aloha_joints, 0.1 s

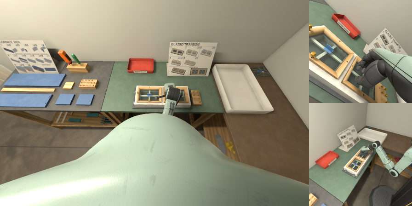R joints 18 1 127 6 -88 -18, 537 -107 117, 5 -11 -99, 100 1 5, 20, tips 19 37 149, 31 76 150, 8 76 150, -13 49 79. Torso joints 693. Base. Head 0 62. Camera 94 0 814, 47 0 -88, 0 -100 0
[0.306, 0.019, 2.216, 0.113, -1.538, -0.312, 0.17, 0.019, 0.037, 0.149, 0.031, 0.076, 0.150, 0.008, 0.076, 0.150, -0.013, 0.049, 0.079, 0.693, 0.000, 0.000, 0.000, 0.001, 1.081]

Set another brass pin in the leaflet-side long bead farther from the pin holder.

[0.438, 0.081, 2.126, 0.177, -1.510, -0.427, 0.17, 0.019, 0.037, 0.149, 0.031, 0.076, 0.150, 0.008, 0.076, 0.150, -0.013, 0.048, 0.079, 0.693, 0.000, 0.000, 0.000, 0.000, 1.081]
